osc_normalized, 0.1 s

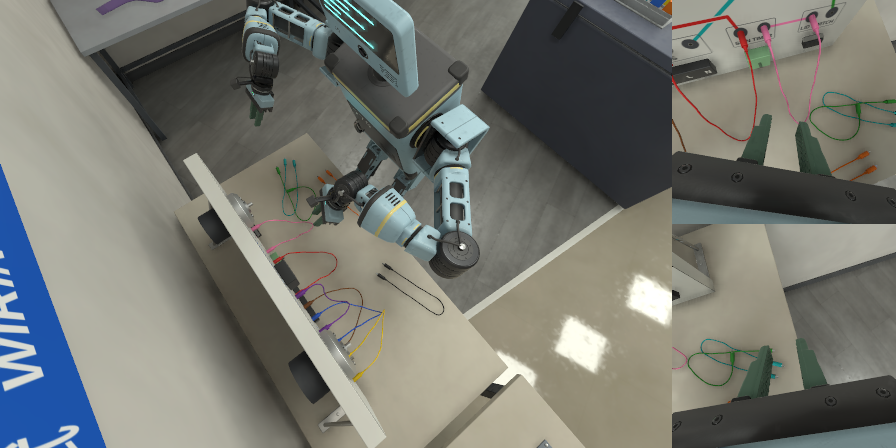R 406 -295 253, 42 -4 -90, -8 -100 1, 30. L 449 145 232, 43 -25 -87, -51 -86 -1, 30. Base. Camera 624 494 1133, -22 -30 -93, -80 60 -1

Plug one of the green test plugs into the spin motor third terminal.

[0.000, 0.000, 0.000, 0.000, 0.000, 0.000, 0.46, 0.013, -0.107, -0.026, -0.008, -0.008, -0.104, 0.45, 0.000, 0.000, 0.000]
